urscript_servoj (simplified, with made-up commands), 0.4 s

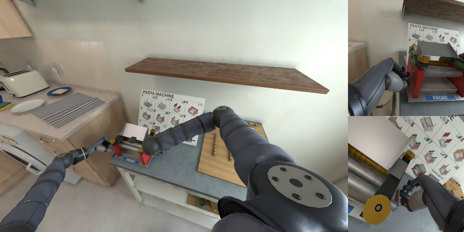R joints 72 40 -97 115 39 -101 129, 488 -195 47, 3 3 -100, 64 -77 0, 12, tips 15 34 124, 24 60 126, 6 60 126, -10 43 56, -22 42 51. L joints 55 10 -48 30 123 -60 -49, 656 5 51, -27 -75 -61, -76 55 -34, 0, tips 15 -42 124, 23 -51 125, 6 -50 125, -10 -41 60, -21 -40 55. Torso joints 753. Base. Head -33 39. Camera 122 -48 616, 65 -43 -63, -55 -84 0
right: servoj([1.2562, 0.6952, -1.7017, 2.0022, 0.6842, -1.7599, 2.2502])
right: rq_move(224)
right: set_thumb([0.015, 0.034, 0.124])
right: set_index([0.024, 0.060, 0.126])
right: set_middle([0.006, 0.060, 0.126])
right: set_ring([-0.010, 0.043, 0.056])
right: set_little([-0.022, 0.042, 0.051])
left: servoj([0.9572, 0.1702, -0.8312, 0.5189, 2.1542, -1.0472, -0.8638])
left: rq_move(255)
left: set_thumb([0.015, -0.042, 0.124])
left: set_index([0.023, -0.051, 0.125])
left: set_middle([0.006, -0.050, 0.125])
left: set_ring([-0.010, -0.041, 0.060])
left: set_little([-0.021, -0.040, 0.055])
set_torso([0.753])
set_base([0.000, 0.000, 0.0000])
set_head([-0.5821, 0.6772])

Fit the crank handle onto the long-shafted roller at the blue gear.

right: servoj([1.1990, 0.6239, -1.7177, 2.0130, 0.6464, -1.8100, 2.3308])
right: rq_move(254)
right: set_thumb([0.016, 0.043, 0.121])
right: set_index([0.023, 0.052, 0.124])
right: set_middle([0.006, 0.055, 0.124])
right: set_ring([-0.010, 0.042, 0.056])
right: set_little([-0.021, 0.041, 0.051])
left: servoj([0.9527, 0.1764, -0.8314, 0.5329, 2.1539, -1.0443, -0.8590])
left: set_thumb([0.015, -0.044, 0.123])
left: set_index([0.023, -0.049, 0.125])
left: set_middle([0.007, -0.049, 0.124])
set_base([0.000, 0.000, 0.0002])
set_head([-0.5803, 0.6775])
